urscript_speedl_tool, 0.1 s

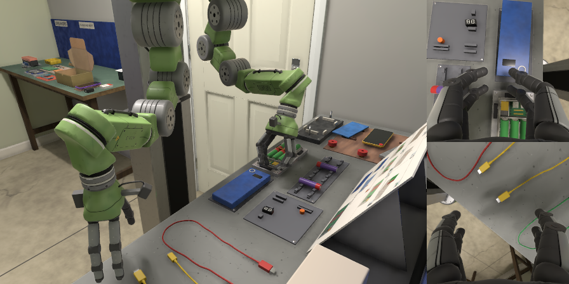R -211 454 473, 4 100 0, 10 0 -100, 126, tips 18 -74 147, 18 74 147, -18 74 147, -18 -74 147. L 166 477 822, -29 89 -35, -78 0 63, 36, tips 18 26 147, 18 -26 147, -18 -26 147, -18 26 147. Base. Camera 537, -1 44 90, 100 3 0

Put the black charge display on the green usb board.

speedl(in_tool([0.000, 0.000, 0.000, 0.00, 0.00, 0.00]), a=5) # right
rq_move(0) # right
set_thumb([0.000, 0.000, 0.000]) # right
set_index([0.000, 0.000, 0.000]) # right
set_middle([0.000, 0.000, 0.000]) # right
set_ring([0.000, 0.000, 0.000]) # right
speedl(in_tool([0.179, -0.090, 0.099, 0.00, 0.00, 0.00]), a=5) # left
rq_move(183) # left
set_thumb([0.000, 0.000, 0.000]) # left
set_index([0.000, 0.000, 0.000]) # left
set_middle([0.000, 0.000, 0.000]) # left
set_ring([0.000, 0.000, 0.000]) # left
set_base([0.000, 0.000, 0.00])
